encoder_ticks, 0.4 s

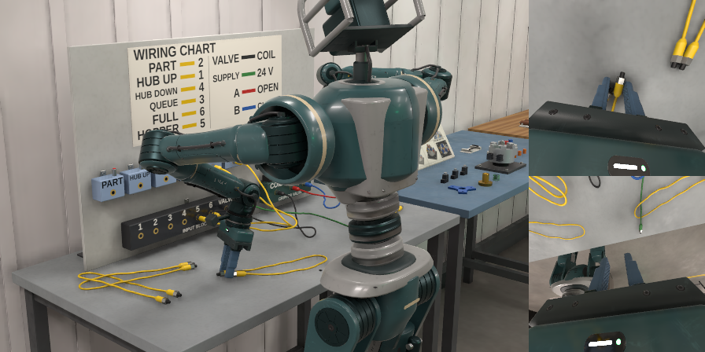R joints 106 75 -96 125 -69 105 -128, 299 -306 277, -26 0 -96, 1 -100 0, 28. L joints 82 17 -120 105 -112 76 -15, 362 95 14, 9 24 -97, 93 -36 -1, 25. Torso joints 493. Base. Camera -870 1281 723, 66 -71 -26, -73 -68 -1
3259,2898,955,3466,1266,3245,590,28,2978,2246,680,3246,772,2911,1875,25,493,0,0,2048

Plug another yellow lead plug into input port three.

3259,2898,955,3465,1266,3245,589,28,2973,2242,682,3242,769,2907,1881,0,493,0,0,2048
